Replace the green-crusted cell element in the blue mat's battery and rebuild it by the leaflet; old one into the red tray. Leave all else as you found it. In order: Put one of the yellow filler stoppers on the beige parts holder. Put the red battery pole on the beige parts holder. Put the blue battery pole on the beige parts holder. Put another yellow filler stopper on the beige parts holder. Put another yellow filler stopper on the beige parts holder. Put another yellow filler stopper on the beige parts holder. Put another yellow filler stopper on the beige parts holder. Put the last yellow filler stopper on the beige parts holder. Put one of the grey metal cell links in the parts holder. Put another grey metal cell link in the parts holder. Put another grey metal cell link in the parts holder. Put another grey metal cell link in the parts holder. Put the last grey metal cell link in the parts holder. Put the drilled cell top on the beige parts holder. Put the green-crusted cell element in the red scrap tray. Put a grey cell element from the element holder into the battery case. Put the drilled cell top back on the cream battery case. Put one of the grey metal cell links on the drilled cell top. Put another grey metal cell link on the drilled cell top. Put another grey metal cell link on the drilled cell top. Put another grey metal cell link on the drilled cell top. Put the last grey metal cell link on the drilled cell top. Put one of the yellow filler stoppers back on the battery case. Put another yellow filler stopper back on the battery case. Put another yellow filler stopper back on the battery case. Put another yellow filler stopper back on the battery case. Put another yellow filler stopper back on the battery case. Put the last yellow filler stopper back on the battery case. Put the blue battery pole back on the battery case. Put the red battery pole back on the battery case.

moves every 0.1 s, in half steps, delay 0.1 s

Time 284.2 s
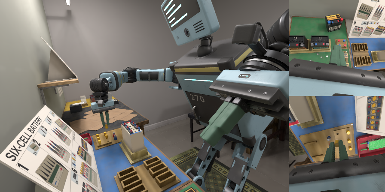C513 R441570422500600500411500454012e472513494 L521532300431571485478500598000e630513288

R561434484e506460503
R579460476
R590484472
R592496470
R577512476
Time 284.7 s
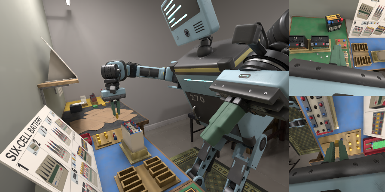C513 R463558416500600501411500454012e474504493 L521532300431571485478500598000e630513288

R551528484
R526530490
R509516497
hold
R500500500
